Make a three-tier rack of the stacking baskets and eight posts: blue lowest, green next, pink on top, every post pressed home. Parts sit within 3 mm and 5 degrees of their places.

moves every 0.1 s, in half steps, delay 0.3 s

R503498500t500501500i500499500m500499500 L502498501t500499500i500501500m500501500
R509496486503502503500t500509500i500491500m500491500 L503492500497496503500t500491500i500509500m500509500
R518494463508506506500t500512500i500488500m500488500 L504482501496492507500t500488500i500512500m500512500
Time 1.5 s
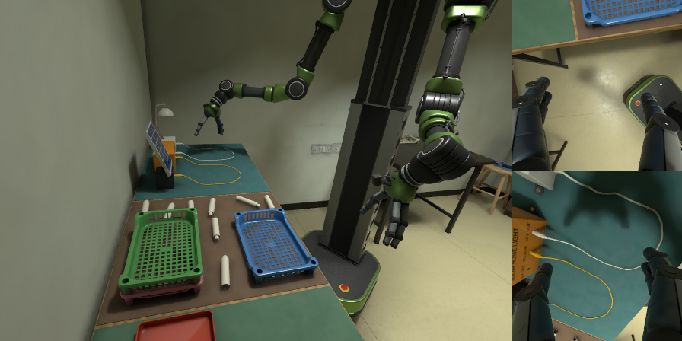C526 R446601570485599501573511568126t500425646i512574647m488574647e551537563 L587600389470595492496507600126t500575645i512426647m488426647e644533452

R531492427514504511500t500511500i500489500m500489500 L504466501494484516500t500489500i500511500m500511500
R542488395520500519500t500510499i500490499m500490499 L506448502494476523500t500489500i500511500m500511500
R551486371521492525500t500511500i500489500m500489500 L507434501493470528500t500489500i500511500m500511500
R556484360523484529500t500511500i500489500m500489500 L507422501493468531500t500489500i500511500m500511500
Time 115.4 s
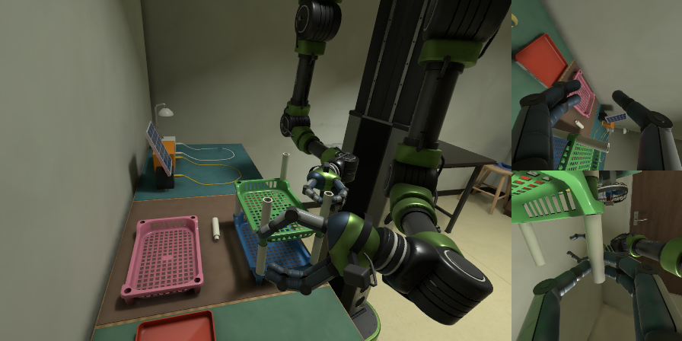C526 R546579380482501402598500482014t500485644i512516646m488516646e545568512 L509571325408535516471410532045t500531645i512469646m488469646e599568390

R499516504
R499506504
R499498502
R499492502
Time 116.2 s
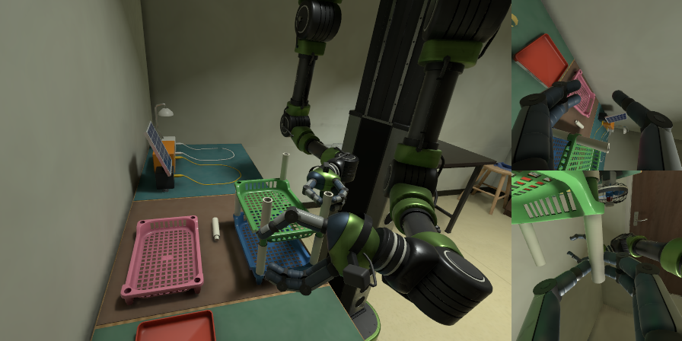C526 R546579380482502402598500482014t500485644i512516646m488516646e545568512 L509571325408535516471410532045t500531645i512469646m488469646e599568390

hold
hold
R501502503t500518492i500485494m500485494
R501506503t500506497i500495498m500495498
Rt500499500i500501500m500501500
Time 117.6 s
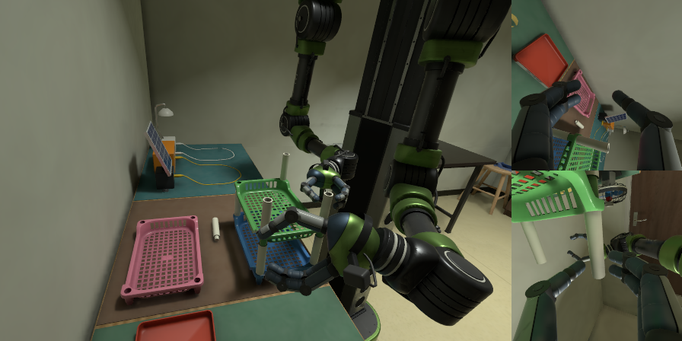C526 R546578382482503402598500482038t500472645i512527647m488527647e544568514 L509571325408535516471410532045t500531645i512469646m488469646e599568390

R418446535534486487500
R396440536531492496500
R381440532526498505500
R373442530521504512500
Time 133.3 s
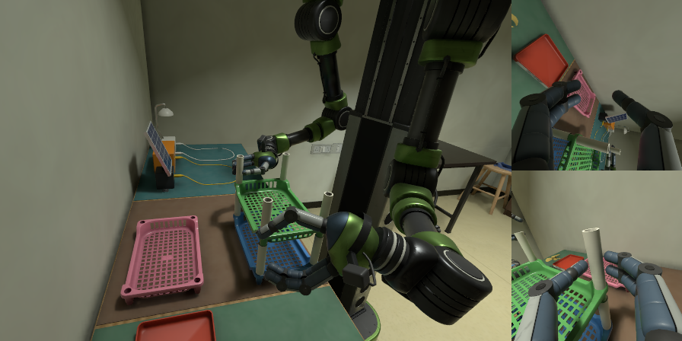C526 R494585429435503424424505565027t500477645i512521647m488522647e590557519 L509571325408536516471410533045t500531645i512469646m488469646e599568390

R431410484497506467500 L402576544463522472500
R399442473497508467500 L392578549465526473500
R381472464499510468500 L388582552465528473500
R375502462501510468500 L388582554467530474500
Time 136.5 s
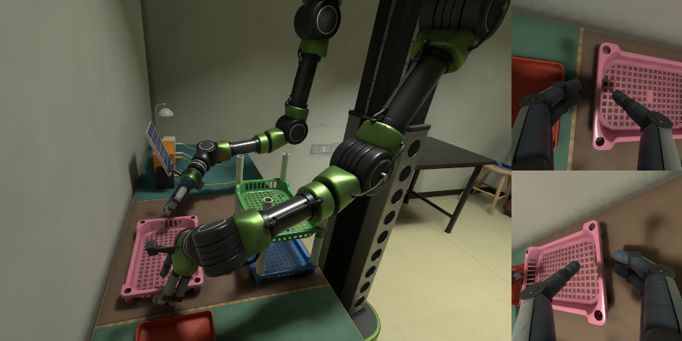C526 R439620419452572450477544587048t500467645i512532647m488532647e539568495 L457621350450587503476483595045t500531645i512469646m488469646e560553376

R503526491t500505500i500495500m500494500 L500524511t500496500i500505500m500504500
R503518491t500505500i500495500m500494500 L499516510t500496500m500504500
R505510491t500505500i500495500m500494500 L499510508t500496500i500505500m500504500
R504504495t500505500i500495500m500494500 Lt500496500i500504500m500504500
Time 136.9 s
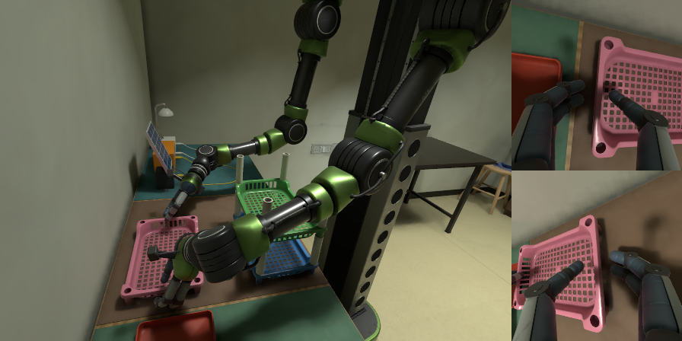C526 R439624418452573451477544587035t500473645i512526647m488526647e539568495 L457625351451587503475483595034t500525645i512475646m488474646e559553376

Rt500505500i500495500m500494500 Lt500496500i500504500m500504500
Rt500505500i500495500m500494500 Lt500496500i500504500m500504500
Rt500505500i500495500m500494500 Lt500496500i500504500m500504500
Rt500505500i500495500m500494500 Lt500496500i500504500m500504500
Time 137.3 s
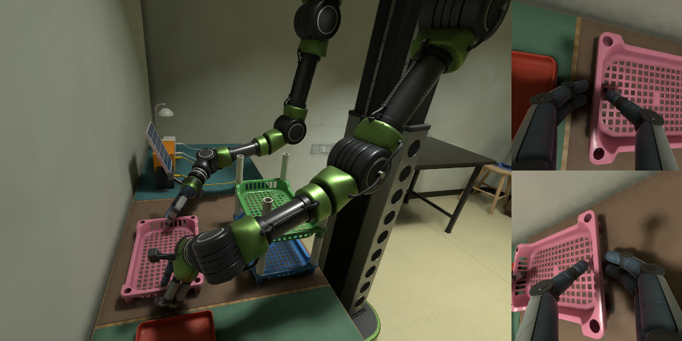C526 R439626417452573451477544587023t500479645i512521647m488519647e538568494 L456627352450587503475483595024t500521645i512480646m488479646e558553376

Rt500505500i500495500m500494500 Lt500496500i500504500m500504500
Rt500505500i500495500m500494500 Lt500496500i500505500m500504500
Rt500505500i500495500m500494500 Lt500496500m500504500
Rt500505500i500499500m500494500 Lt500496500i500505500m500504500
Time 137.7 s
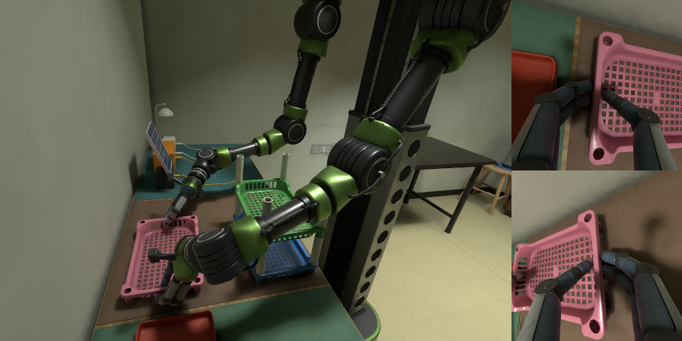C526 R439626417452573451477544587011t500485645i512515647m488512647e538568494 L456627352450587503475483595015t500516645i512485646m488483646e558553376

Rt500504498i500496498m500496498 Lt500501500i500499500m500504500
Rt500513493i500488495m500489494 Lt500501500i500499500m500504500
Rt500522487i500481491m500482490 Li500500499m500504500
Rt500524486i500480491m500480489 Lm500504500
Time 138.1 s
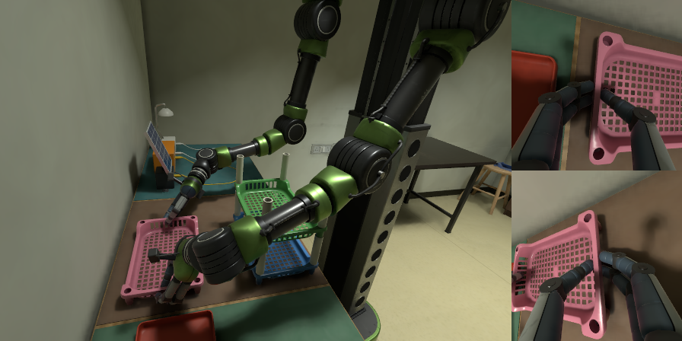C526 R439626417452573451477544587004t500489646i512513647m488508648e538568494 L456627352450587503475483595008t500512646i512488647m488488646e558552376

R502494501 L502494501m500504500
R502488501 L502488501m500502500
R502480501 L504480501t500490496i500507497m500506497
R502472501 L504472501t500481491i500515494m500512494
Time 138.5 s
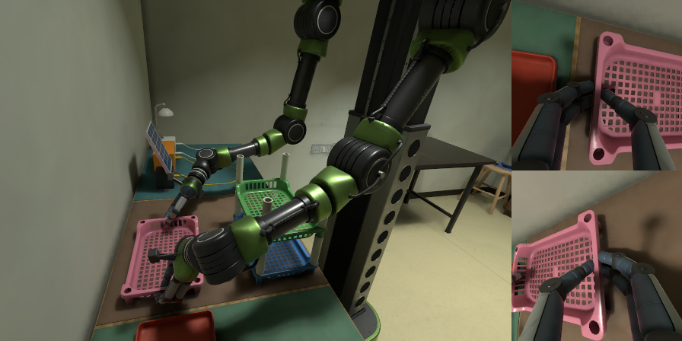C526 R439627417452573451477543587001t500491645i512511646m488507646e538568494 L456627352451587503475483595007t500514646i512487646m488492646e558553376

R502470501 L502470501t500475486i500520491m500517490
R501474503 L502472501t500477487i500520491m500516492
R501480503 Lm500515492
Lt500478488
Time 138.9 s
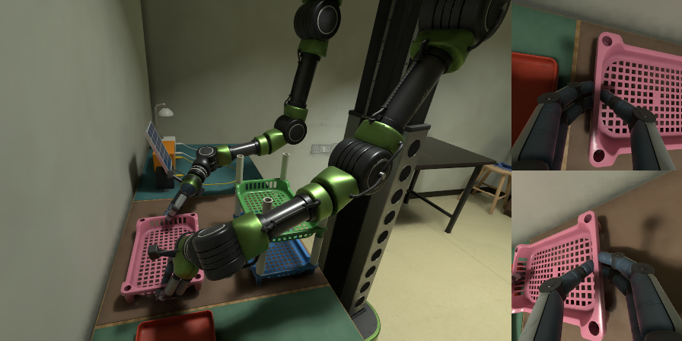C526 R439624417452573451477543587001t500491645i512510646m488507646e538568494 L456625352451587503475483595002t500511644i512488646m488496645e560553377

L502494501
hold
hold
hold
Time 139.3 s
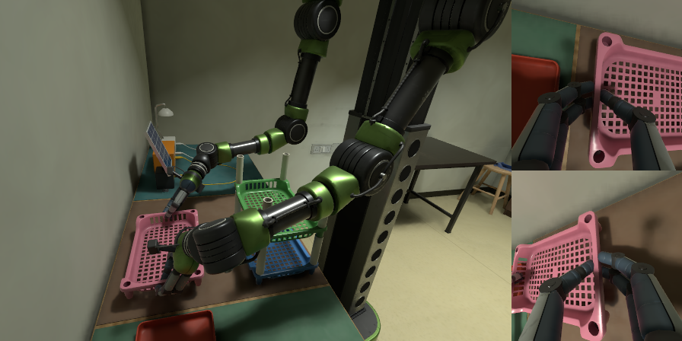C526 R439621417452573451477543587001t500490645i512510646m488506646e539568494 L456622353451587502475483595000t500510644i512489646m488496645e560554377

hold
R502490501e498492499 L502490501e495490496
R502478501e498480499 L502478501e495476496
R502460501e498462499 L502460501e495458496
R504444501e498450499 L502444501e494446498
R504430501e500444500 L502430501e498442499
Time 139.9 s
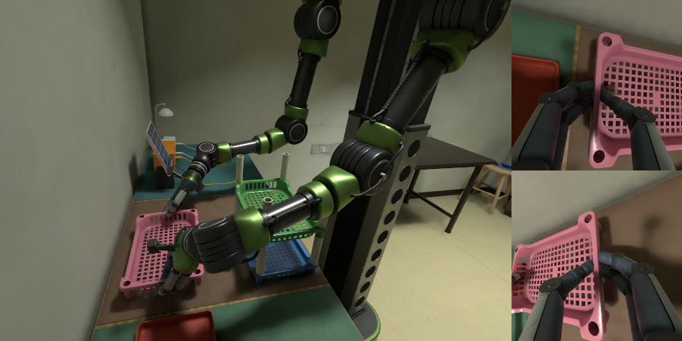C526 R439620417452573451477543587001t500491645i512510646m488506646e539568494 L456621353450587502475483595000t500510644i512489646m488496645e561554377

R504428501e500442500 L504428501e498442499
R502432501e498442499 L504432501e496440499
R502438501e496442499 L502438501e495438496
R501438503e496442499 L502440501e495438496
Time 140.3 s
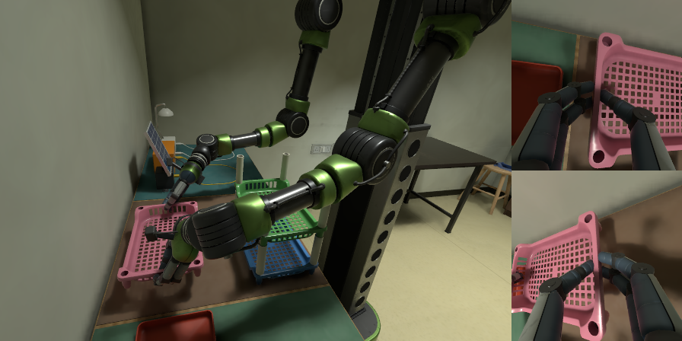C526 R439612417452573451477543587001t500491645i512510646m488506646e539561495 L456613352450587502475483595000t500510644i512489646m488496645e561547377

R499440502e496442499 L502442501e495438496
R501440503e496442499 L502440501e495438496
R502442501e496442499 L502440501e495438496
R502442501e496442499 L502442501e495438496
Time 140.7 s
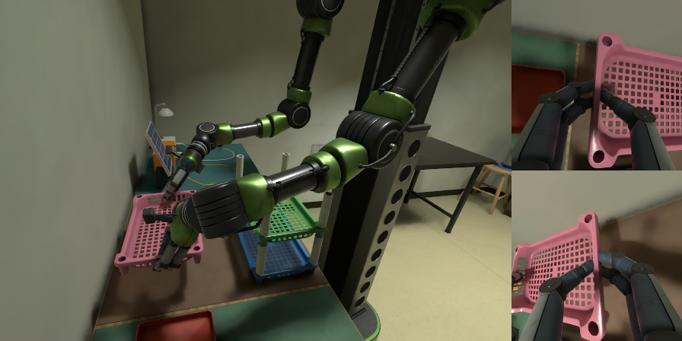C526 R439603417452573451477543587001t500491645i512510646m488506646e540552495 L456604352450587502475483595000t500510644i512489646m488496645e561539378

R502446501e496442499 L502446501e493438495
R502454501e494444498 L502456501e491438495
R502470501e494460498 L502470501e491454495
hold
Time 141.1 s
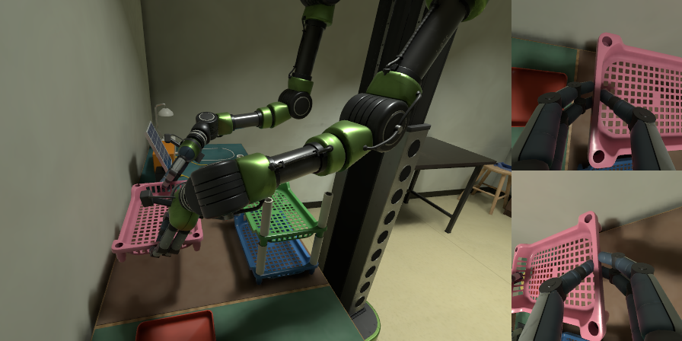C526 R439593417452573451477543587001t500491645i512510646m488506646e540543495 L456594352450587502475483595000t500510644i512489646m488496645e561529378

hold
hold
hold
Li500520490m500514493
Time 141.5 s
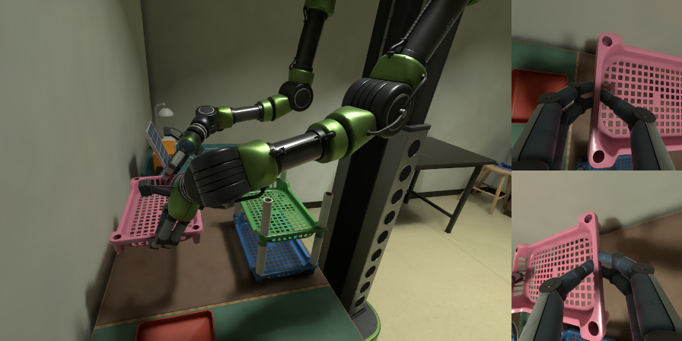C526 R439589417452573451477543587001t500491645i512510646m488506646e539536495 L456590352451587502475483595000t500510644i512489646m488496645e560522377

hold
R501496503 L504496501
R501480503497500501500 L504480501
R501458503 L504458501
R504426501 L502428501499500502500
R504400501499500504500 L502402501499500504500
R508382503 L508386501
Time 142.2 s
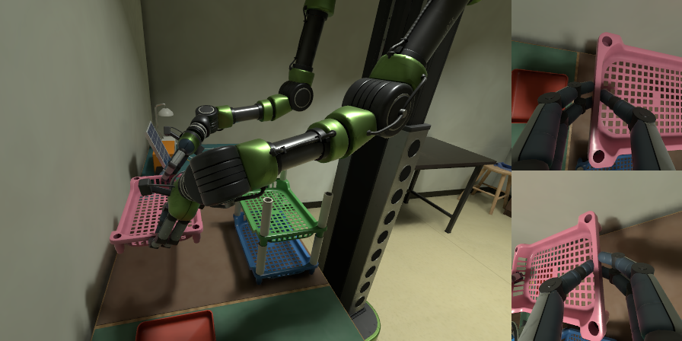C526 R439588417452573451477543587001t500491645i512510646m488506646e539536495 L456589353450587503475483595000t500510644i512489645m488496645e561522377

R515378505499500504500 L518380504
R539390510 L541390510501500503500
R566408517499498502500 L571408516
R593432524 L598434524
